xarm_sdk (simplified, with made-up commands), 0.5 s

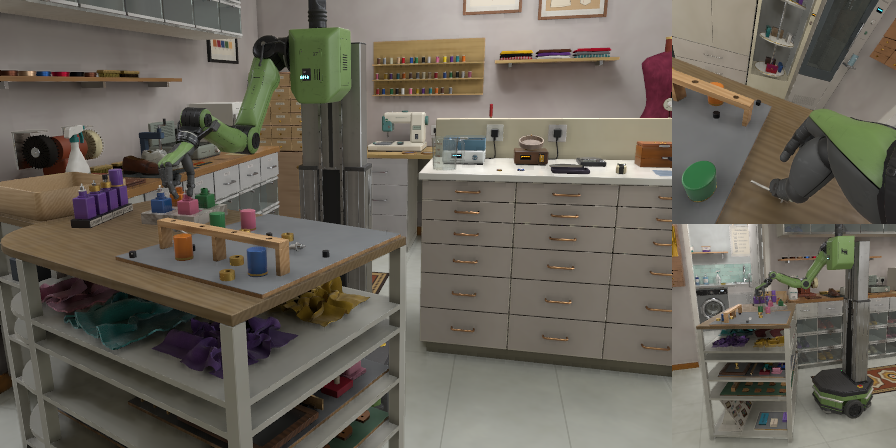R 680 -178 990, 11 22 -97, 92 -40 1, 15, tips 15 26 124, 15 68 126, 7 43 74, -10 40 66. Base. Camera 1983 664 1260, -93 -30 -24, -30 95 -2
arm.set_servo_cartesian([680.1, -178.2, 990.5, 179.5, -14.4, 66.6])
arm.set_gripper_position(132)
arm.move_thumb(15.0, 25.6, 124.3)
arm.move_index(15.5, 67.8, 125.9)
arm.move_middle(6.5, 43.0, 74.1)
arm.move_ring(-9.6, 39.8, 66.0)
base.move(0.0, 0.0, 0.0)

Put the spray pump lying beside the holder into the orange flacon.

arm.set_servo_cartesian([681.0, -177.3, 990.1, 179.6, -14.4, 66.6])
arm.move_thumb(14.7, 25.1, 124.3)
arm.move_index(15.6, 67.2, 125.7)
arm.move_middle(6.5, 43.1, 74.3)
arm.move_ring(-9.6, 39.8, 66.1)
base.move(0.1, 0.1, -4.2)
